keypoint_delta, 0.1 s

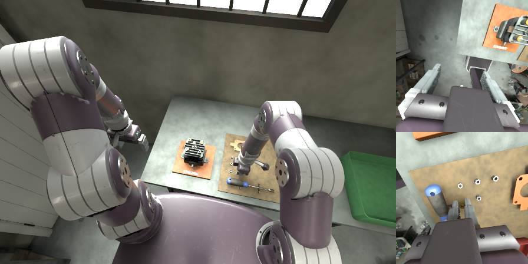R 207 869 340, 0 100 0, 20 0 98, 16. L -251 628 346, 0 100 0, 98 0 -21, 94. Base. Camera 1717, 0 84 55, 100 0 0

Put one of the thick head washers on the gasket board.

R500523499504499518497499487 L500500500 B500500500
